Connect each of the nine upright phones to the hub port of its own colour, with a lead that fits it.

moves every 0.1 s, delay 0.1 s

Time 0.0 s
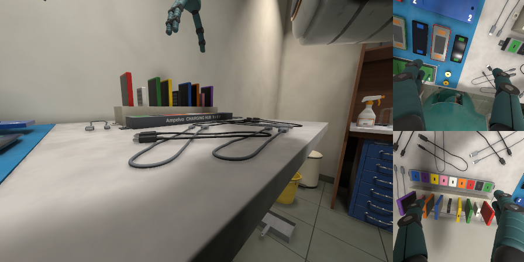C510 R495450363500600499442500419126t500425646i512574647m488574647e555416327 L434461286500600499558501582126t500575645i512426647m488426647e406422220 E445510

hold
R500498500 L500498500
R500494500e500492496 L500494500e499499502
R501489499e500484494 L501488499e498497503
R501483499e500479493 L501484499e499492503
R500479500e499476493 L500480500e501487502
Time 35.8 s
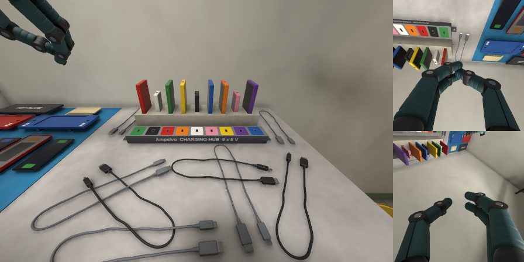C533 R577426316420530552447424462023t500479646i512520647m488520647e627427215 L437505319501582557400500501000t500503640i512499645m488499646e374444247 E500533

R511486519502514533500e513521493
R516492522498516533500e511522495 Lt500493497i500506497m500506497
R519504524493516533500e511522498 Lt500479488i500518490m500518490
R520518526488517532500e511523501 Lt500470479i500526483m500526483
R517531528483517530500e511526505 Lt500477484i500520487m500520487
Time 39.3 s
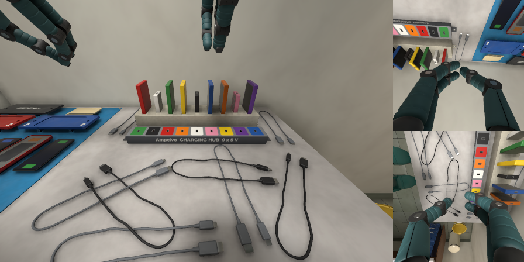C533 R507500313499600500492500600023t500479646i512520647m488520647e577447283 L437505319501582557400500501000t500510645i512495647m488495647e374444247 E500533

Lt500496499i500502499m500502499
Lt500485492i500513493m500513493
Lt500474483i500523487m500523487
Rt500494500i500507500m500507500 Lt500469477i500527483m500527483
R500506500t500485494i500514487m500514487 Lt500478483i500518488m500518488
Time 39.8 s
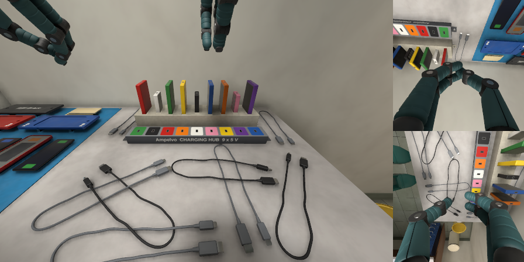C533 R507500312500600500492500600024t500479646i512520647m488520647e576446283 L437505319501582557400500501000t500502642i512500645m488500645e374444247 E500533

R500514500t500489488i500511484m500511484 L500500500500499500500t500500496i500496498m500496498
R500527501t500494485i500506487m500506487 Lt500522504i500477504m500477504
R500540501t500501489i500497494m500497494 Lt500527505i500472505m500472505
R500553501t500503494i500492498m500492498
R500562500t500503499i500488500m500488500
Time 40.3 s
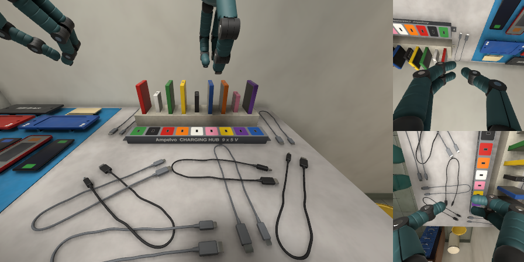C533 R507513313500600500492500600041t500470630i512528631m488528631e577452284 L437505319500582557400500500019t500519644i512483646m488483646e374444248 E500533

R500567500500501500500t500505500i500488500m500488500e498533503 Lt500504501
R500567500t500509501i500488500m500488500e496533502 Li500499500m500499500
R500561501t500512500i500495500m500495500e495532501
R500555500t500510500i500495500m500495500e495530500
R500541500t500509500 Lt500499500
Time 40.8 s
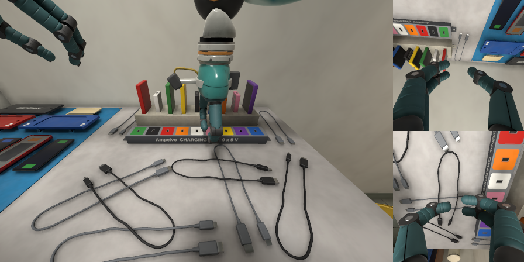C533 R507548313500600500493500600015t500481630i512513631m488513631e575470285 L437505319500582557400500500034t500526645i512475647m488475647e374444248 E500533

R501527500t500500498i500495498m500495498 Li500501500m500501500
R501514500t500499500i500499500m500499500
R500505500t500501499i500499499m500499499
Rt500509496i500494497m500494497
Rt500504500i500501500m500501500
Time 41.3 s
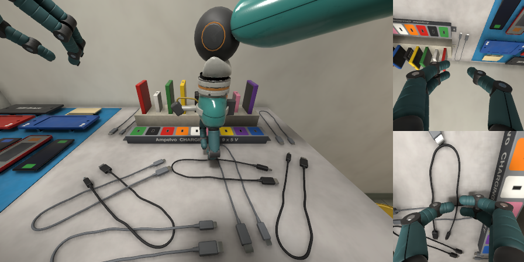C533 R507558312500600500492500600007t500485629i512509630m488509630e574477285 L437505319500582557400500500032t500525645i512476647m488476647e374444248 E500533

hold
Ri500504502m500504502
hold
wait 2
R501502499500502499500
R501505499500503499500
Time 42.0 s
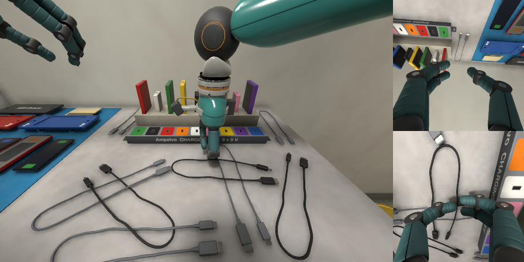C533 R507558312500600500492500600005t500488629i512511630m488511630e574477285 L437505319500582557400500500032t500525645i512476647m488476647e374444248 E500533

R500506499500503500500
R500506500
R500506500500500500500
R500506500
R500505500
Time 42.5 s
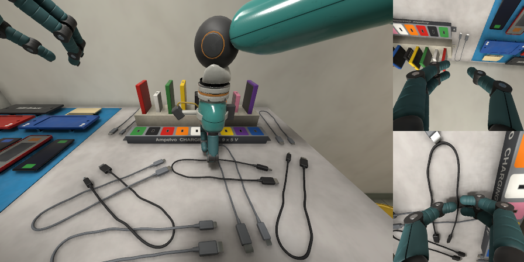C533 R507561312500600500496500600005t500488629i512511631m488511631e574479285 L437505319500582557400500500032t500525645i512476647m488476647e374444248 E500533

R500505500
R500506500
R500506500
R500506500
R500506500
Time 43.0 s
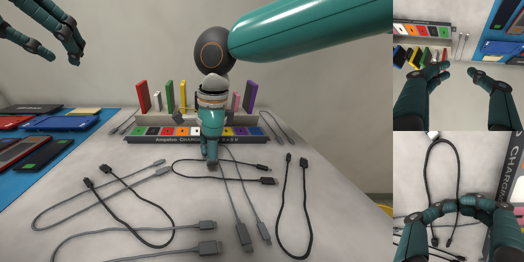C533 R507564312500600500496500600005t500488629i512511631m488511631e573481285 L437505319500582557400500500032t500525645i512476647m488476647e374444248 E500533

R500506500
R500505500
R500505500
R500505500
R500500500
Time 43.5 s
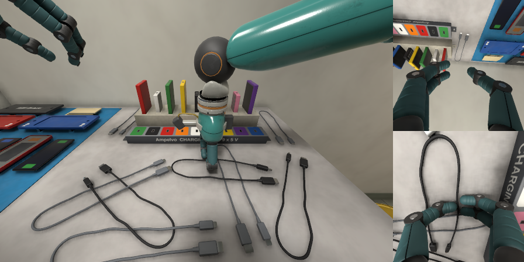C533 R507567312500600500496500600005t500489629i512510630m488510630e572483284 L437505319500582557400500500032t500525645i512476647m488476647e374444248 E500533

hold
hold
hold
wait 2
Rt500503500i500497500m500497500
Rt500505500i500495500m500495500
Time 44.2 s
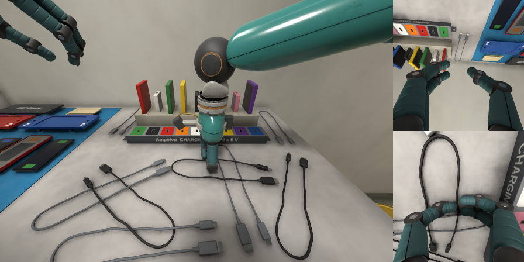C533 R507566312500600500496500600005t500488629i512510630m488511630e573483284 L437505319500582557400500500032t500525645i512476647m488476647e374444248 E500533

R500501500
Rt500504500i500495500m500495500
R500502500t500504500i500495500m500495500
Rt500502500i500495500m500495500
Rt500499499i500494499m500494499
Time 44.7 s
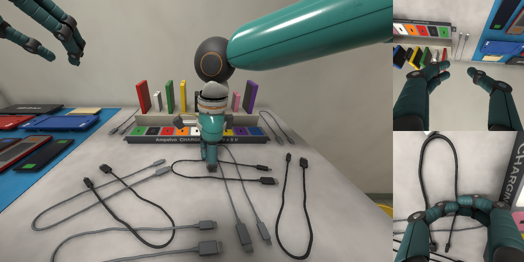C533 R507566312500600500496500600000t500492630i512506631m488506631e573483284 L437505319500582557400500500032t500525645i512476647m488476647e374444248 E500533

R500502499t500503498i500497498m500497498
Rt500507496i500495497m500496497
Rt500510494i500494495m500494495
Ri500494496m500494496
hold
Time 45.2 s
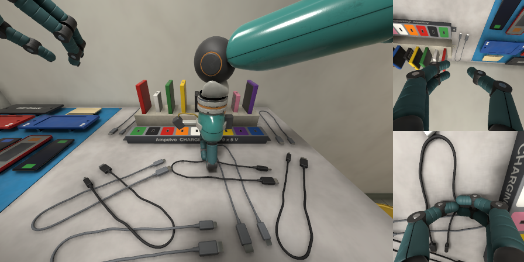C533 R507566312500600500496500600000t500492630i512504631m488504631e573483284 L437505319500582557400500500032t500525645i512476647m488476647e374444248 E500533

hold
R500493500
R500483500
R500469501500497502500
R500458500500493504500
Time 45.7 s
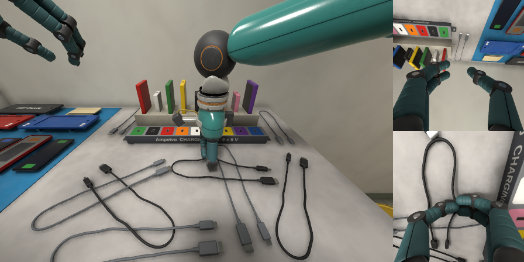C533 R507563312500600500496500600000t500493630i512504631m488504630e573481285 L437505319500582557400500500032t500525645i512476647m488476647e374444247 E500533

R500446499500488506500
R499438500501484508500e521468497
R498435500502479511500e523469495
R497435499503476513500e522474493
R496436499504476513500e520478492
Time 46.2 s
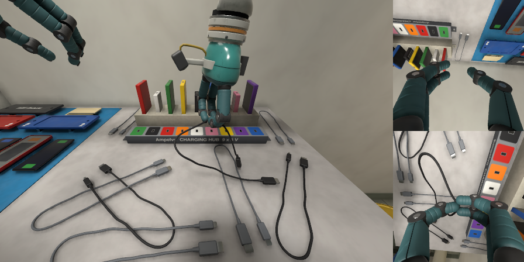C533 R506534312487599501472496596000t500493630i512504630m488504630e583467283 L437505319500582557400500500032t500525645i512476647m488476647e374444248 E500533

R494436500505476513500e515480493
R490438500507476513500e510483495
R485439500508476513500e504485497
R477443500509477513500e495488500
R469449501510477513500e486491504
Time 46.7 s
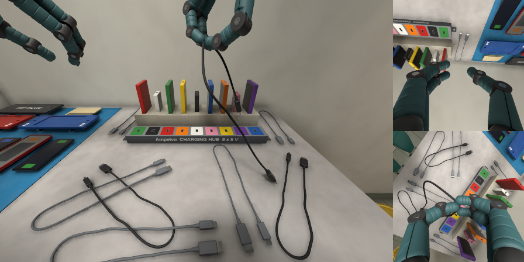C533 R501500312463593500437475573000t500493630i512503630m488504630e590456280 L437505319500582557400500500032t500525645i512476647m488476647e374444248 E500533

R459458504511478513500e477496508
R453467507512479513500e471500510
R453477510512482512500e469503509
R458485512511485511500e471505507
R469491512508489508500
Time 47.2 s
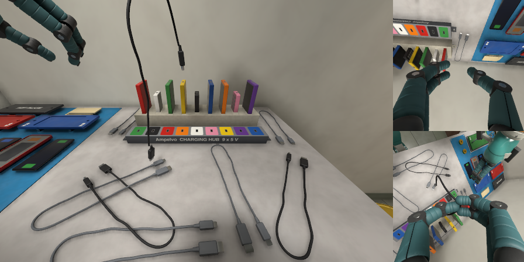C533 R480479315443582500424447537000t500493630i512503630m488504630e578454284 L437505319500582557400500500032t500525645i512476647m488476647e374444248 E500533

R480492511506493505500 L501501500
R491489510 L508504499502499500500
R498486509 L517508497505498501500
R501484509 L530516495509496502500
R500482508 L541522494513494502500
